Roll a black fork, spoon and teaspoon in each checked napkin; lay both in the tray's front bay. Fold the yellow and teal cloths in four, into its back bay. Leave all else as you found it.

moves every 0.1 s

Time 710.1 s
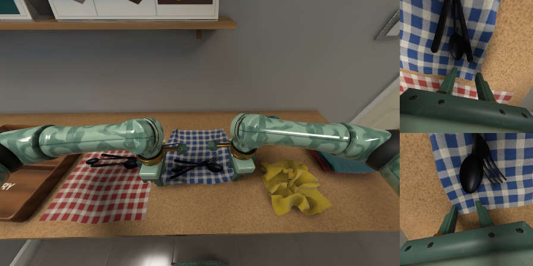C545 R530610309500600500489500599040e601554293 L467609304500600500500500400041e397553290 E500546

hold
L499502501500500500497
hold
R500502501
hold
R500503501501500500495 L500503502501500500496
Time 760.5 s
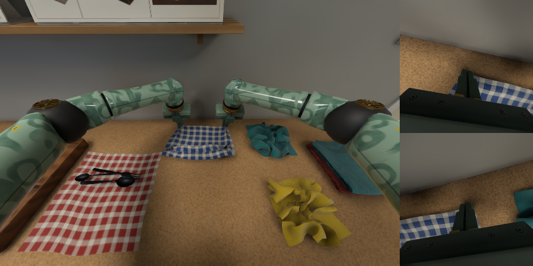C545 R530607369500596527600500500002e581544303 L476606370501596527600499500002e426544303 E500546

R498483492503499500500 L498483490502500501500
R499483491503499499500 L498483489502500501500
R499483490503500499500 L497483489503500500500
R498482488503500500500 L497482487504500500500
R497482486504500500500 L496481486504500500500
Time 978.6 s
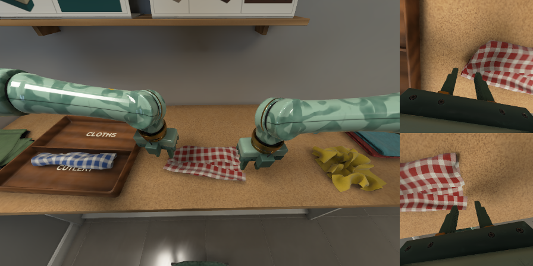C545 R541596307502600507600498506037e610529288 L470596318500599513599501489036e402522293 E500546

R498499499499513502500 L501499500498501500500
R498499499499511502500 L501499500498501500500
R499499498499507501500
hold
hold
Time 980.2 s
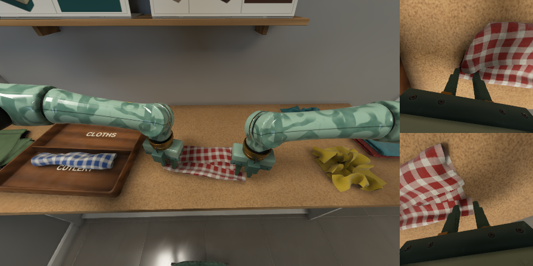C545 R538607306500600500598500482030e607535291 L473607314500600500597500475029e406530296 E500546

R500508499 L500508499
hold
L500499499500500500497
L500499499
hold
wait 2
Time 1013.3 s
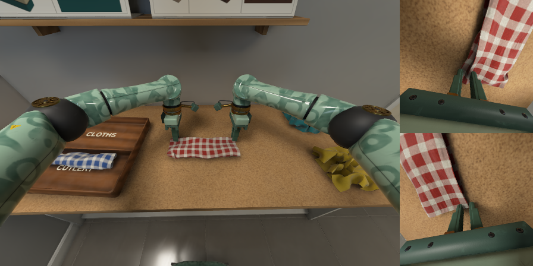C545 R538607349500599484499516599014e584546302 L474608348500599484499484401017e427543303 E500546

R500491511507500500500 L499491511507499500500
R499488505506500500514 L498488505506500500507
R499486501505500500500 L498486501505500500500
R499486500504500500500 L497486500503500500500
R499491500 L498490500502500500500
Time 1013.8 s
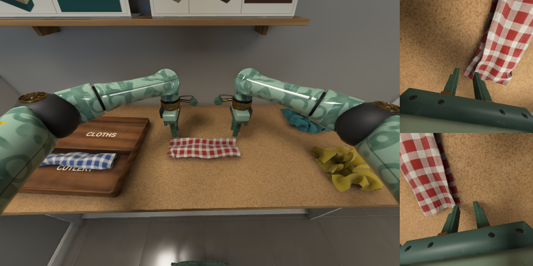C545 R537602353500600495499505600030e586543302 L473602352500600494499494400030e424540303 E500546

hold
hold
L500500499
R500498498500500500511 L500499498500500500511
R500492493501500500500 L499493493501500500500
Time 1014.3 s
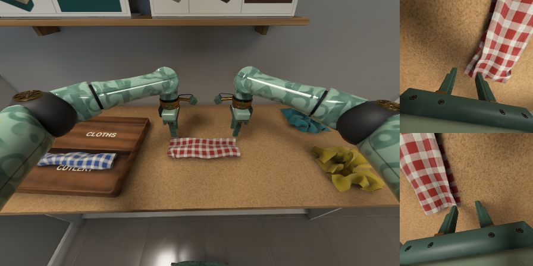C545 R537601352500600495499505600041e586543301 L473601351500600495499495400041e423539303 E500546

R499487488502500500516 L498486488502499500514
R499485482503500500500 L498483482503499500500
R499487479503500500512 L498485479503499500512
R499492477 L499491477502499500500
R499496475501501500510 L499497476501499500509
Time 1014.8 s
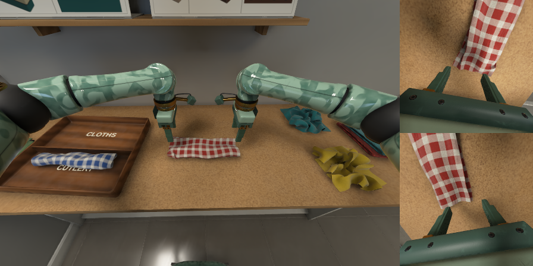C545 R537595343500600500499500600077e594539299 L473595342500600500501500400076e414534300 E500546

R499500474 L500500475
R499501474500500500507 L500501475500500500507
R499502476 L500503475
R499503479 L500504478
R499502487 L500502487
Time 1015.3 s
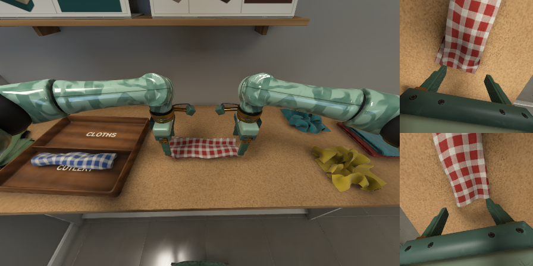C545 R536596331500600501499499600084e600538296 L473596330500600500501500400083e408533298 E500546

R500501494 L500500495
R500500499
hold
hold
hold
R499503500500500500497 L502504500500500500497
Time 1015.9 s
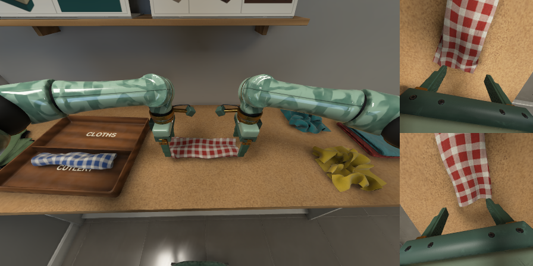C545 R537596330500600500499500600084e600538295 L473596329500600500501500400083e408533298 E500546

R499507500500500500492 L503508500500501500493
R499510500 L504510500
R499511500500499500496 L504510500500500500495
R499512500 L503512500
R499512500 L502513500
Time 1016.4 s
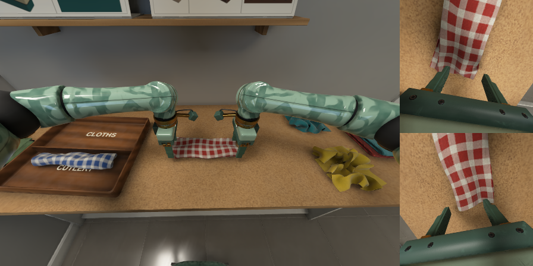C545 R536601331500600500498500600072e599542296 L474602330500600500501500400071e410537299 E500546

R499512500 L501512499
R500512499500500500496 L500512499500500500496
R500511499 L500511499
R500509499 L500509499
R500505500 L500505499
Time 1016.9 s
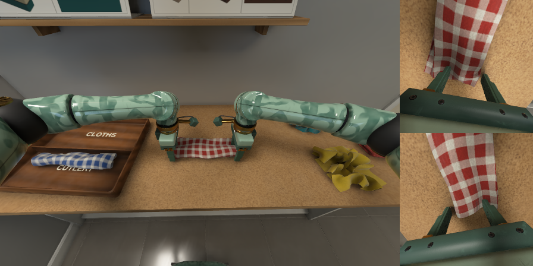C545 R536608330500600500498500600068e599546296 L474608330500600499501499400067e410541299 E500546

hold
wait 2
R500500499 L500500500
R500501499
L500501499
R500501500 L500501499
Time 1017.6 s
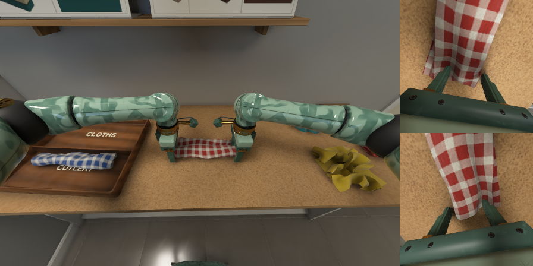C545 R536609330500600500498500600068e599546296 L474609330500600499501499400067e410541299 E500546

R500501500500500500495 L500501499500500500495
R500501500 L500501500
R500501499 L500501500
R500502499 L500501500
R500501500500500500494 L500501499501500500494
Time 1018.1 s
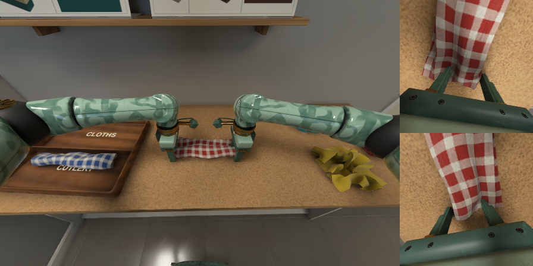C545 R536609330500600500498500600063e599547296 L474609330500600499501499400062e410542299 E500546

R500500500 L500501499
L500501499
R500501499
R500501499500500500493 L500501499499500500493
hold
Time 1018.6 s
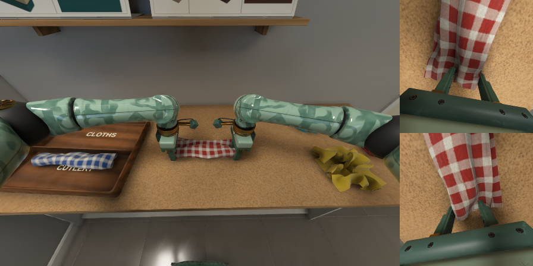C545 R536610331500600500498500600050e599547296 L474610330500600500501500400050e410542299 E500546

R500501499
hold
R500501499500500500494 L500501499500500500494
hold
hold
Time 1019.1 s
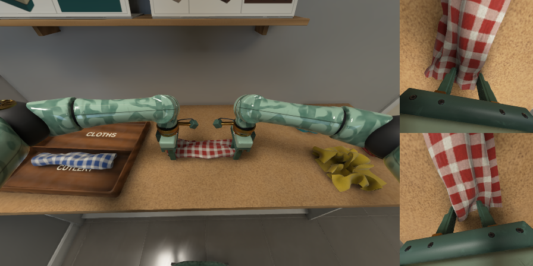C545 R536610331500600501498499600044e599547296 L474610330500600501501501400044e410542299 E500546

L500500499
R500501499499500500494 L500500499499500500494
L500501499
hold
hold
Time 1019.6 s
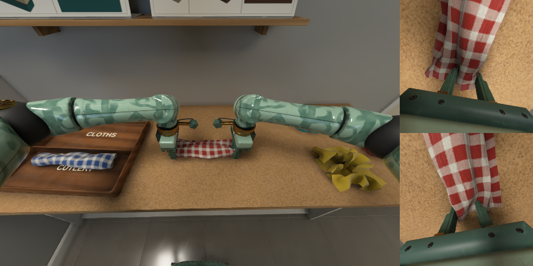C545 R536610331500600500498500600038e599547296 L474610330500600500501500400038e410542299 E500546

R500502498500500500494 L500501499500500500494
hold
R500501498
hold
R500501499499500500494 L500500498499500500494
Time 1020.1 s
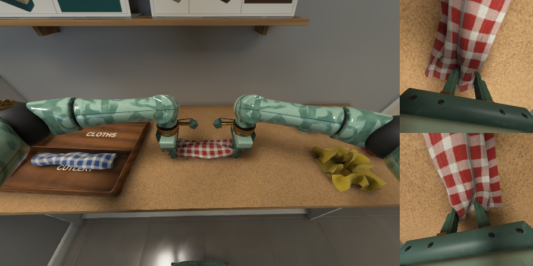C545 R536610331500600501498499600033e599547295 L474610330500600501501501400032e410542299 E500546

hold
L500501499
hold
R500501499499500500493 L500501499500500500495
hold
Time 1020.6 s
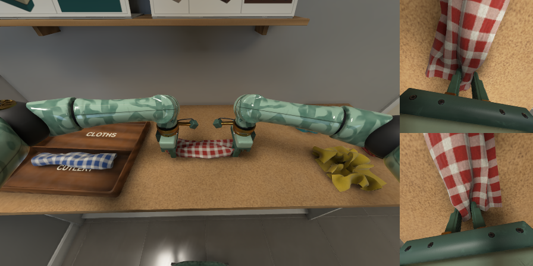C545 R536609331500600500498500600021e599547296 L474610330500600500501500400022e410542299 E500546

hold
hold
R500502499500500500495 L500501499499500500493
hold
R500501498
